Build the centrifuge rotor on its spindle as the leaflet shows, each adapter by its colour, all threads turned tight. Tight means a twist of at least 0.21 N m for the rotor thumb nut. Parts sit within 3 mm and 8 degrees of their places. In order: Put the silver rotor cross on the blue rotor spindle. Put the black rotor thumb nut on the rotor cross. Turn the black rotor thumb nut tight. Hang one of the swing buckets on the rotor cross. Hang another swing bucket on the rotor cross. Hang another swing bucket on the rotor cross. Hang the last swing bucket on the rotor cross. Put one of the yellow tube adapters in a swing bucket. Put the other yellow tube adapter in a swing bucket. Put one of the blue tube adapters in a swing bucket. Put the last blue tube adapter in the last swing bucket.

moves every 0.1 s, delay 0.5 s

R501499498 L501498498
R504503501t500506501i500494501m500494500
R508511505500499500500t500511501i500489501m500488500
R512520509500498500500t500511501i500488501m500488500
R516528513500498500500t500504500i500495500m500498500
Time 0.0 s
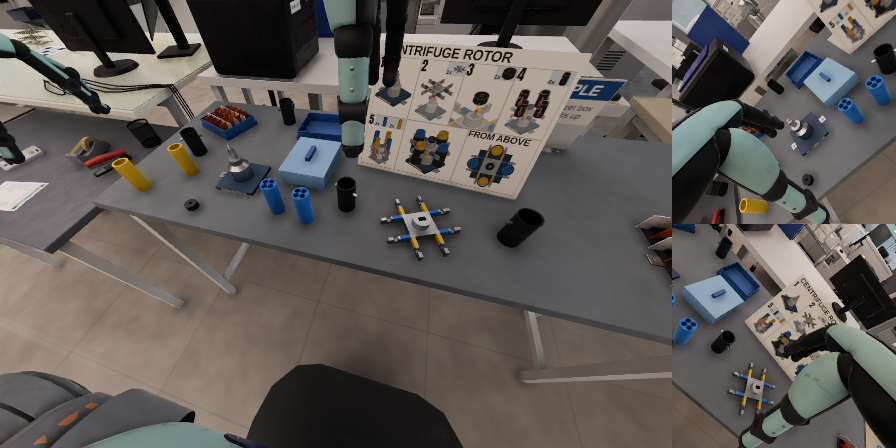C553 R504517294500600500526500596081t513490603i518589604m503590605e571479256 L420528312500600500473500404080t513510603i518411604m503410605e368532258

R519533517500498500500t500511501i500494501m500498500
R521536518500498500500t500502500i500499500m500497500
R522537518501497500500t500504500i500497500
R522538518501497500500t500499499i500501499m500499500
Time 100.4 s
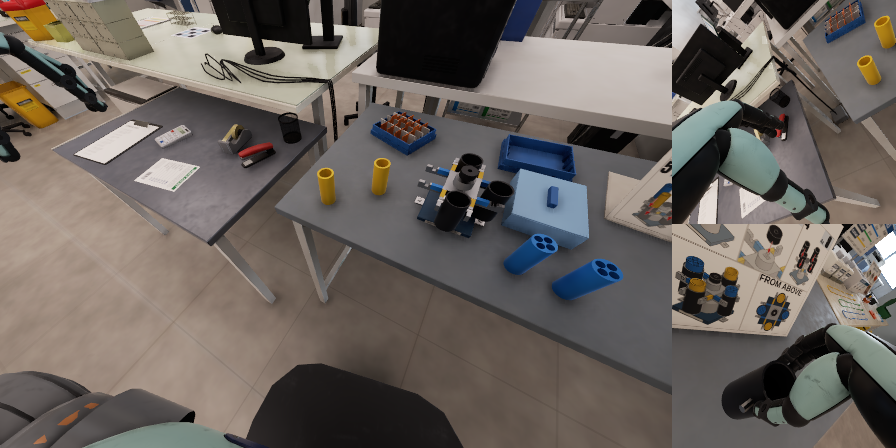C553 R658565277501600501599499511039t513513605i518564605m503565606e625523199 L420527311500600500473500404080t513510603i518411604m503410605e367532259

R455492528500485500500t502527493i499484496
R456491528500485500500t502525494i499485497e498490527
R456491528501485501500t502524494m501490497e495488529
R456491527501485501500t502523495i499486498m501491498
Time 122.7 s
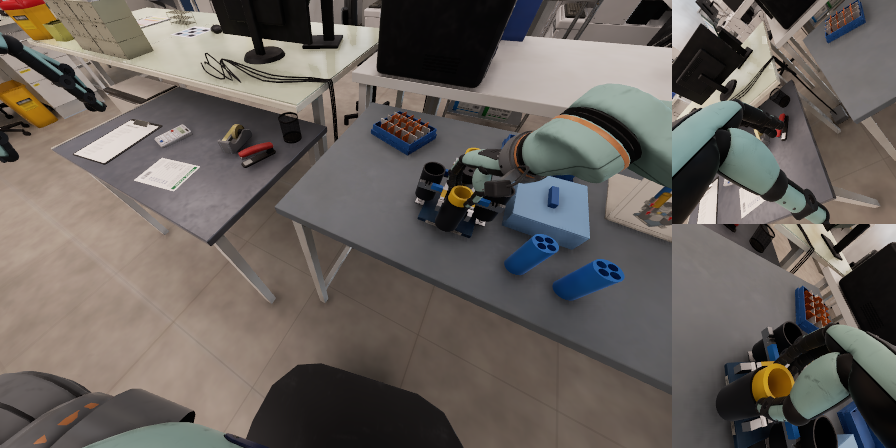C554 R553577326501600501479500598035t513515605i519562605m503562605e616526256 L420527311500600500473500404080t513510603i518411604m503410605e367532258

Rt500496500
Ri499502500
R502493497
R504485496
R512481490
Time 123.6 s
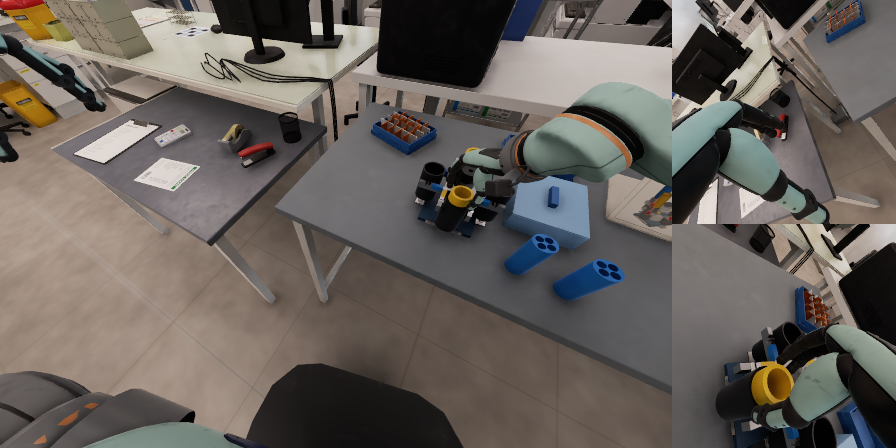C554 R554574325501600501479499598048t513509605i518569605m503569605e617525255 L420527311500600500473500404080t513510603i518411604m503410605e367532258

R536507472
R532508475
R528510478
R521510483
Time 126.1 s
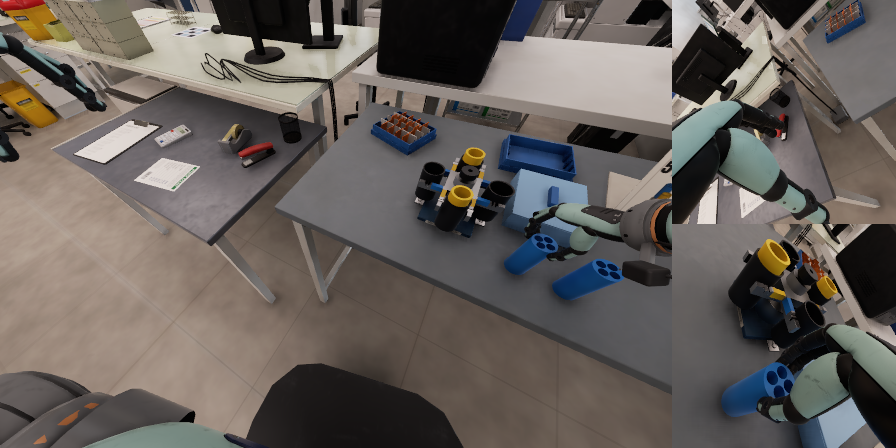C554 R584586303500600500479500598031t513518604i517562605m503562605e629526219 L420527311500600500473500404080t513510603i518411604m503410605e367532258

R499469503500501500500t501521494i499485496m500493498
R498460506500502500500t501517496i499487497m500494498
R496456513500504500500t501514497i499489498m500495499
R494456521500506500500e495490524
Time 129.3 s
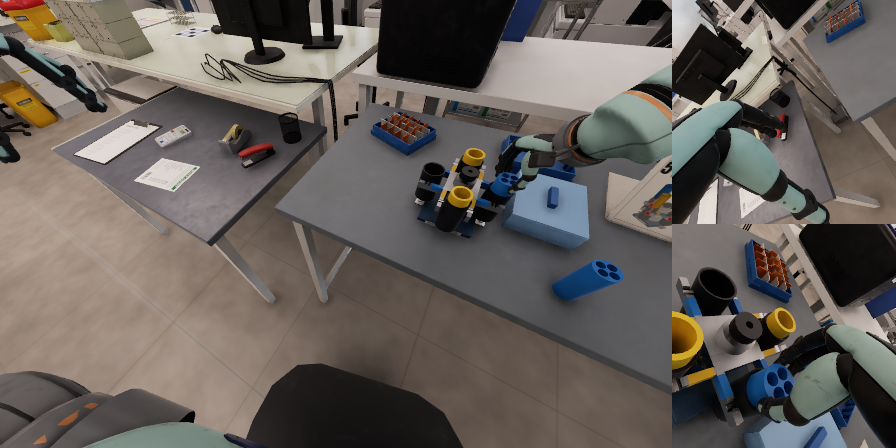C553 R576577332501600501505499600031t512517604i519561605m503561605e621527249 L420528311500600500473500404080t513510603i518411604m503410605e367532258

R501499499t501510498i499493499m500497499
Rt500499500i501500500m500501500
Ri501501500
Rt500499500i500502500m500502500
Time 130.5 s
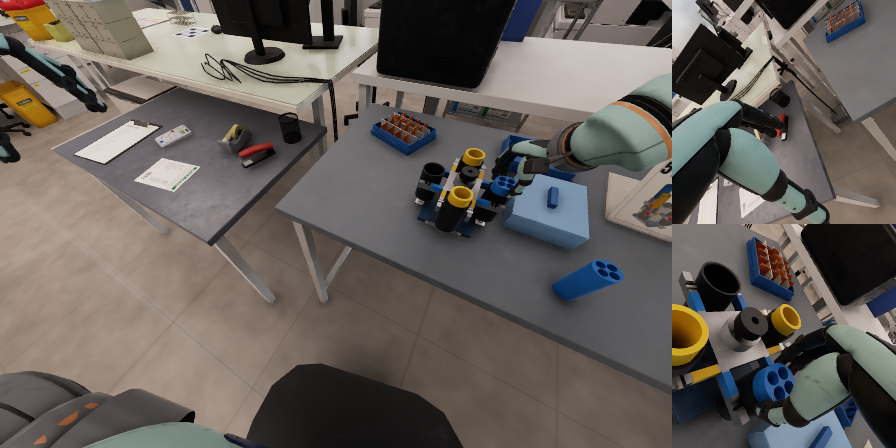C553 R576578332501600501505499600041t512512604i519566605m503566605e621528249 L420528311500600500473500404080t513510603i518411604m503410605e367532258

R507480487500514500500
R510482480500522500500
R513485476500528500500t500497500i500504500m500504500
R515490474500531500500
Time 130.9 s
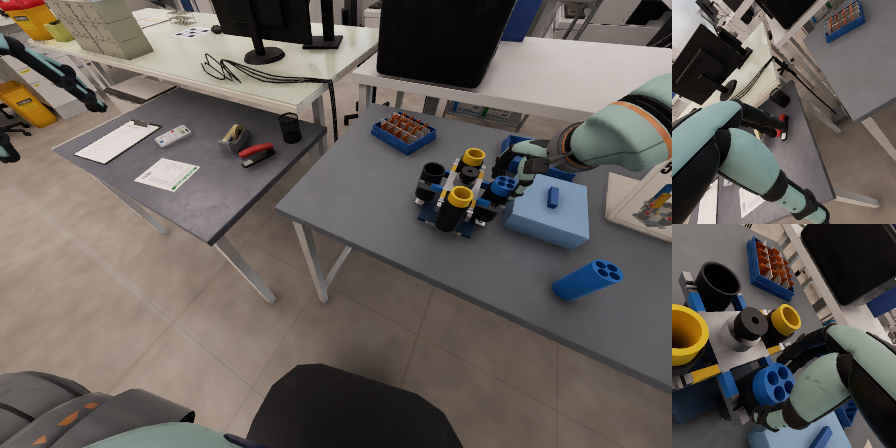C554 R576577332501600501507499600047t512509604i518569605m503569605e621527249 L420528311500600500473500404080t513510603i518411604m503410605e367532258

R516494474499531500500i500503500
R516496474499531500500
R516497473499532500500
R516498473499532500500
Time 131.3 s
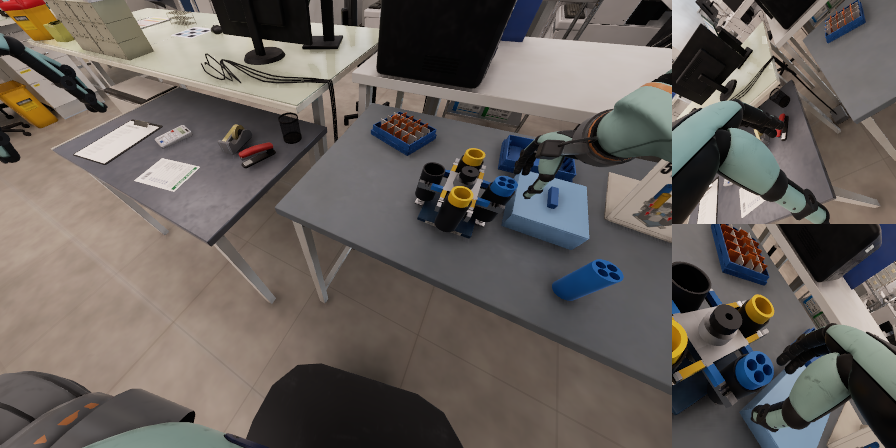C553 R581570324501600501537499593048t513509604i518570605m504569605e621522245 L420528311500600500473500404080t513510603i518411604m503410605e367532258

R516500473499531499500
R515501473499531499500
R515502473500532500500
R516504473500532500500
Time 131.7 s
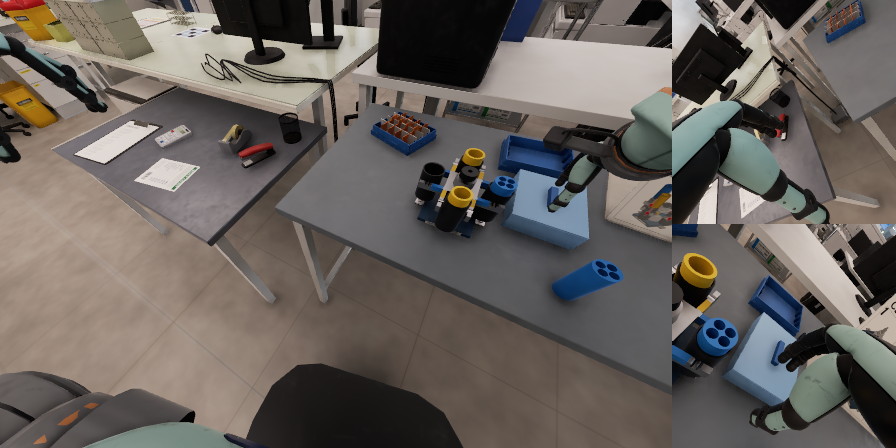C553 R587568313500600501575500566053t513507604i518572605m504573605e621518242 L420528311500600500473500404080t513510603i518411604m503410605e367532258

R516509474499530500500e499495497
R514513476499528500500e498494498
R510515481499522499500e500499500
R506517488499513499500e501506504
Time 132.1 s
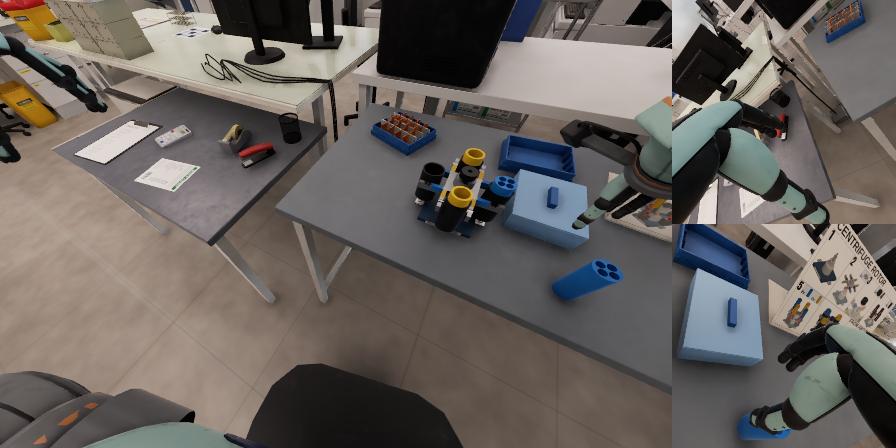C553 R594569301500600501597500524053t513506604i518572605m504573605e621516240 L420528311500600500473500404080t513510603i518411604m503410605e367532258

R504513494500506500500e501506503
R502505498500502500500
R500500498
hold
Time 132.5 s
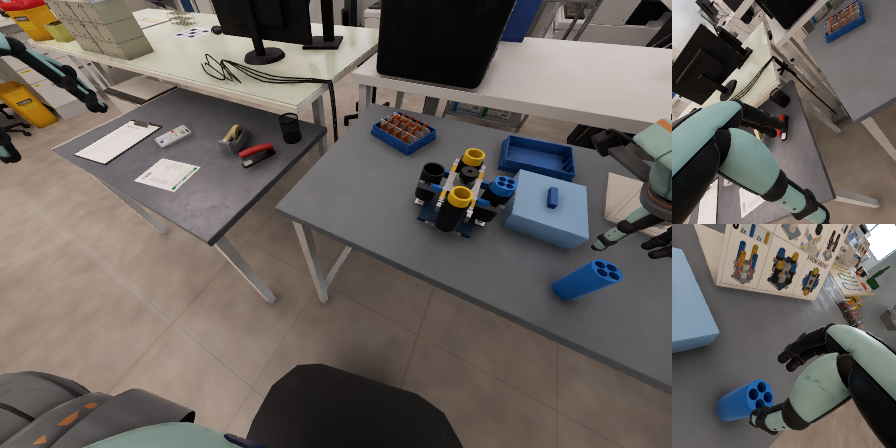C553 R600574292500600501599500483053t513506604i518572605m504573605e621514239 L420527311500600500473500404080t513510603i518411604m503410605e367532258

hold
hold
R500507499
R500515499t500503500i500497500m500497500
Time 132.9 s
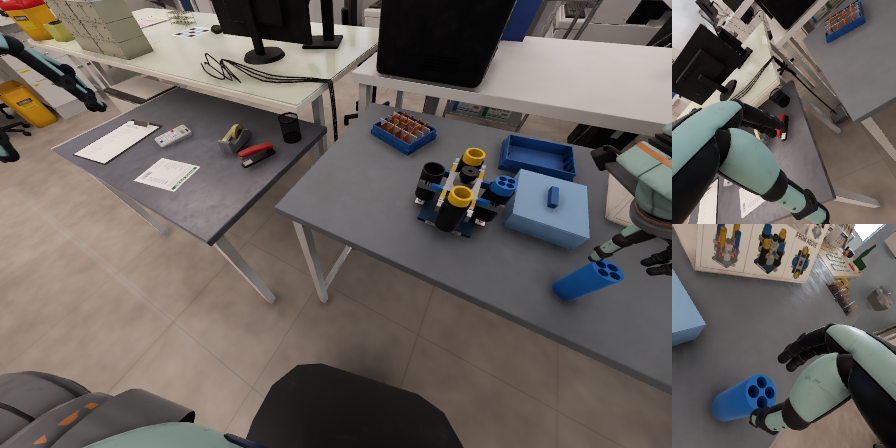C554 R601578290501600500597500478053t513506604i518572605m504573605e621516239 L420527311500600500473500404080t513510603i518411604m503410605e367532258

R500517499t500509500i500492500m500492500
R501514499t500513500i500488500m500488500
R501508499t500508500i500491500m500491500
Rt500509499i500494499m500497499
Rt502521495i499488497m500495498
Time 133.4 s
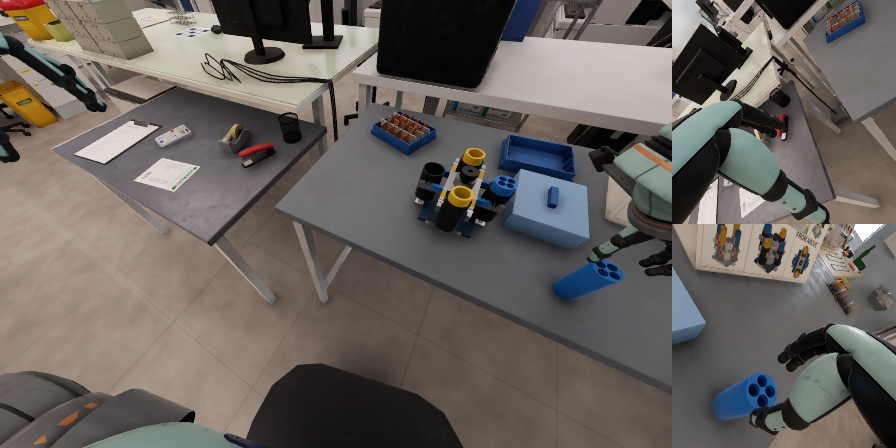C553 R601581290501600500597499478053t513506604i518572605m504573605e622517240 L420527311500600500473500404080t513510603i518411604m503410605e367532258

Rt503534488i499480494m500490497
Rt504534486i499478493m500488496
Rt504535486i499475492m500486496
hold
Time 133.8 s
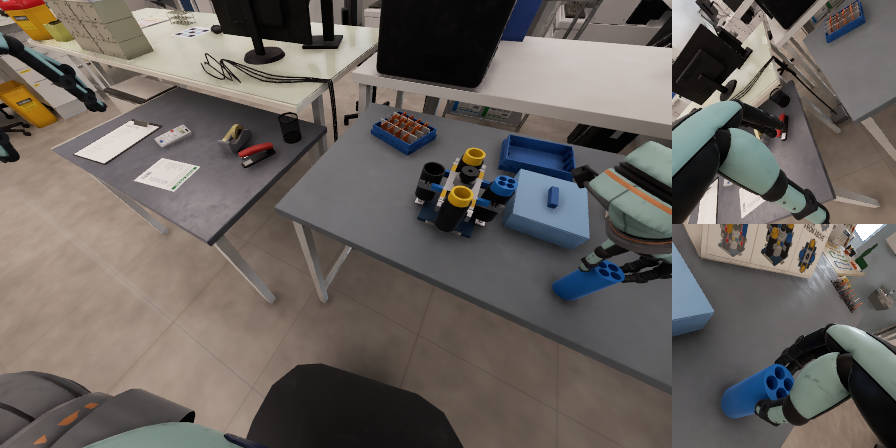C554 R601586290501600500597499478034t513515605i518562605m504563605e622520241 L420527311500600500473500404080t513510603i518411604m503410605e367532258

hold
R496490503t503531488i500478494m501488497
R491479509t502527490i500482495m501490497
R485470516500498500500t501523493i500485496m501492498
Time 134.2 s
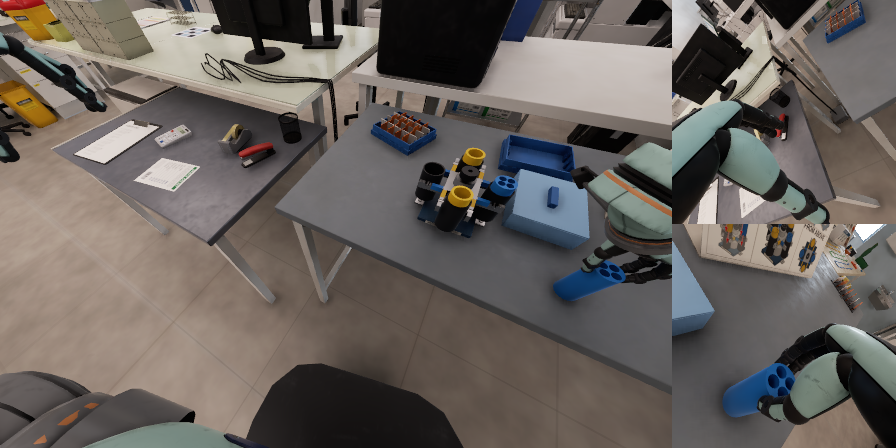C554 R601586290501600500597499478031t513519604i518562605m503563605e622520241 L420527311500600500473500404080t513510603i518411604m503410605e367532258

R480464520500495500500t501519495i499488497m501493498
R477462524500492500500t501516496i499489498m501494499e480476517
R475463527500489500500t501514497i499491498e477475518
R473465529500485500500t501514497m500495499
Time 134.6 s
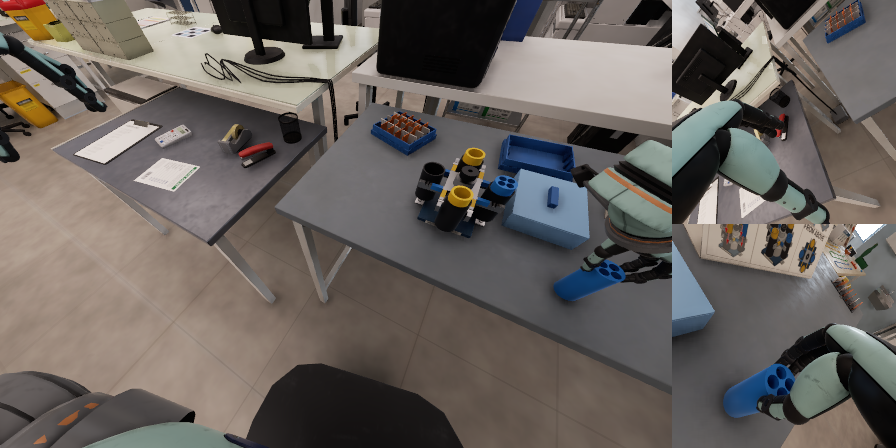C553 R599583292501600500597500478031t513518604i518561605m503562605e620517243 L420527311500600500473500404080t513510603i518411604m503410605e367532258

R471468530501481500500t501519495i499487497m500493498
R471473531501478500500t502525492i499484496m500491497
R471478531501477501500t502528491i499482495m501490497
R472483530501475501500t503530489i499481494m501489496
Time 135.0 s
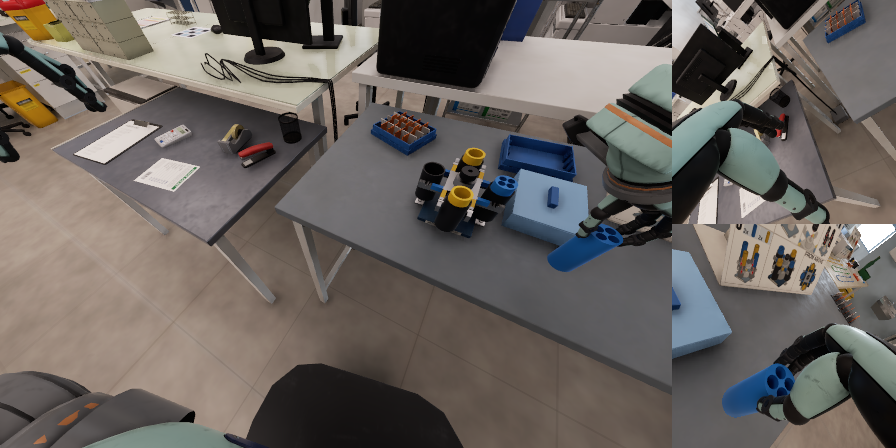C554 R591568302500600500599500487032t513518604i519561605m503562605e612507250 L420527311500600500473500404080t513510603i518411604m503410605e367532258

R475487528501475500500
R477490526501475500500t503529490
R477493525501475500500m500490497
R477494524501475501500t503527491i498483495
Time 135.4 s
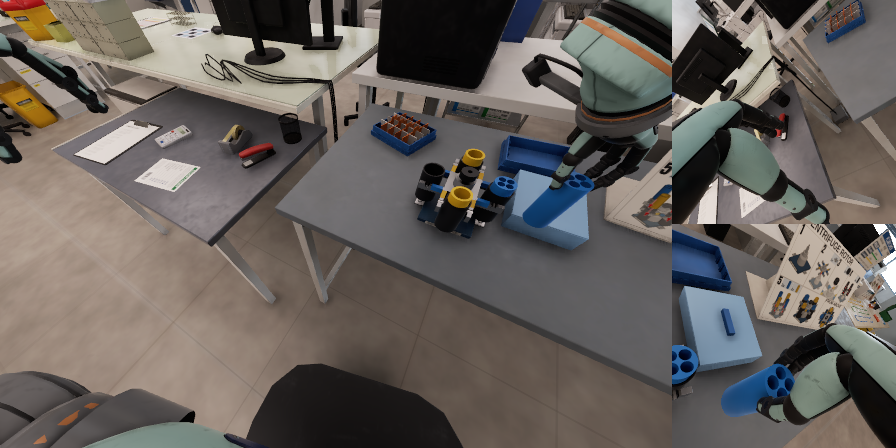C553 R576555318500600500598500521031t512518604i518561605m503562605e603502258 L420528311500600500473500404080t513510603i518411604m503410605e367532258

R478496524501475501500t503525492i498484496m500491498
R478498525501475501500t503523493i499485496m501492498
R478500525501475501500t502522494i499486497
R479504523501477501500t502521494i499486497
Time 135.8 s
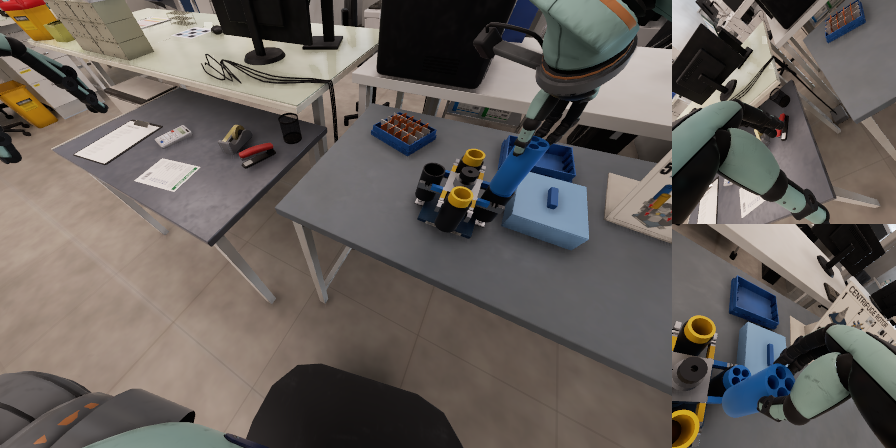C553 R565550330501600500583499556031t512518604i519561605m503562605e597502263 L420528311500600500473500404080t513510603i518411604m503410605e367532258

R482509520501479501500t501520495i499487497m501493498
R488513513501485501500e500519511
R494515507502492501500
R498510502501496501500
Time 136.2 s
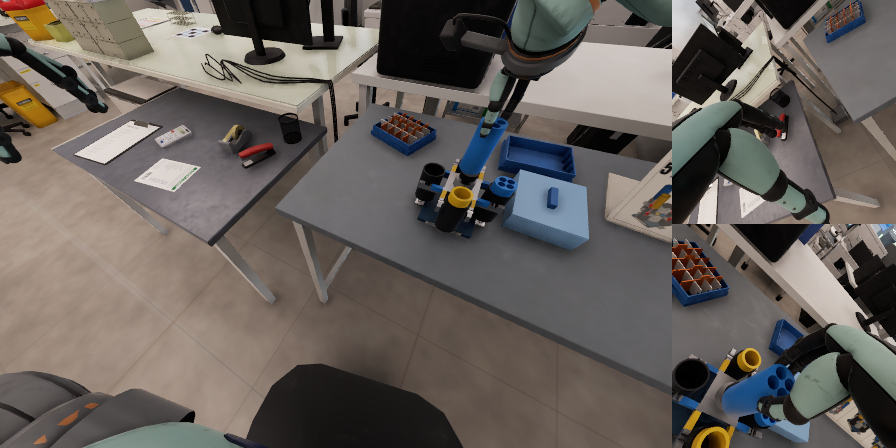C553 R554549342501600500556500583031t513518604i518561605m503562605e594506269 L420528311500600500473500404080t513510603i518411604m503410605e367532258

Rt502523493i499486496m500492497
R501499498t502524493i499485496
Rt502525492i499484495m500491497
R501499499t503528490i499482495m501490497
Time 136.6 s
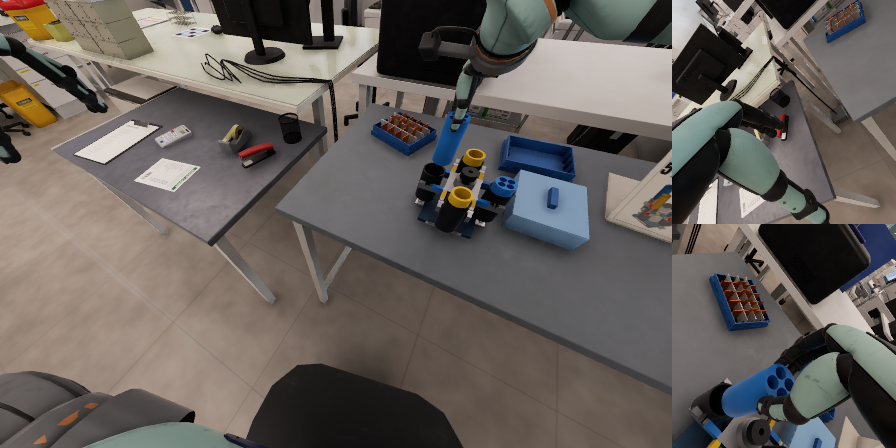C554 R548554348500600500537500593032t513518605i518561605m504562605e593512273 L420528311500600500473500404080t513510603i518411604m503410605e368532258

R501503499501500499500t503529490
R501508499
R501509498500500499500i499481494
R500510498
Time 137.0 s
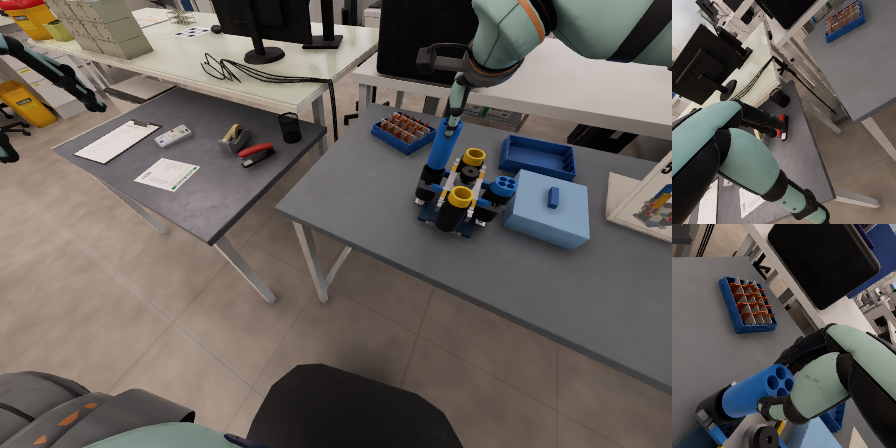C554 R548556349500600500534500594031t512518604i518561605m503562605e593513273 L420528311500600500473500404080t513510603i518411604m503410605e368532258

R500514498t502526491i499483495m500491497
R501518499t502525492i499484496m500491498
R501522499t502524493i499485496
R501524498m501492498
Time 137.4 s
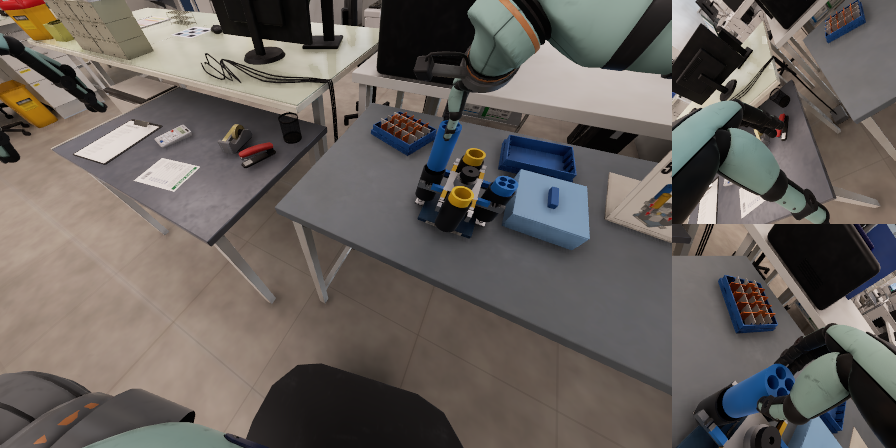C554 R548559349501600501534499594031t513518604i518561605m504562605e594514274 L420528311500600500473500404080t513510603i518411604m503410605e368532258

R501522499t502523493
R501518499t502522494i499486497
R501514498
R500509498
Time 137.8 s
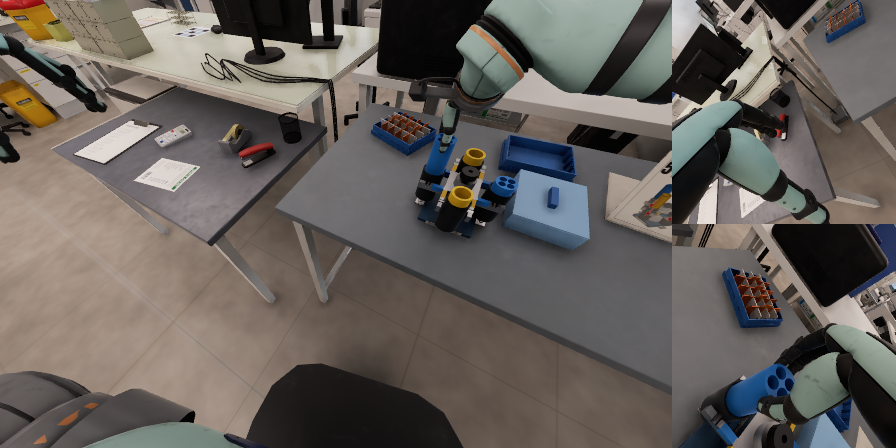C554 R548566349501600501534499594031t512518604i518561605m503562605e594518275 L420528311500600500473500404080t513510603i518411604m503410605e368532258

R500504499t502521494
hold
hold
Rt502524493i499484496
